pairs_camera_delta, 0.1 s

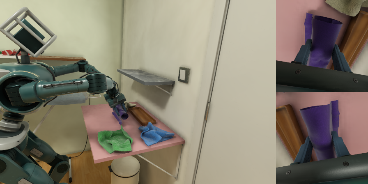R -110 138 1057, 31 87 39, -86 43 -27, 42. L -158 107 1164, 30 87 39, 87 -42 27, 44. Base. Camera 490, 7 -96 -26

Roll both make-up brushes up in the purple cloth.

R: position x=+28 y=-2 z=+12 rotation rx=+2.0 ry=+0.9 rz=-4.2 grip=-2 | L: position x=+28 y=-3 z=+11 rotation rx=+2.2 ry=+1.4 rz=-4.7 grip=-2 | base forward=+0 left=+0 turn_left=+0.0
